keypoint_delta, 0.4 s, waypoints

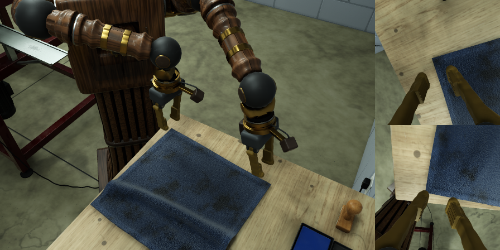R -51 626 629, 0 100 0, -64 0 -77, 30. L 176 625 476, 19 97 -14, -64 1 -77, 30. Camera 1596, 0 72 70, 100 0 0

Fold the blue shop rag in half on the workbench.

R511526506501500501503500499 L501524493503500497501500499
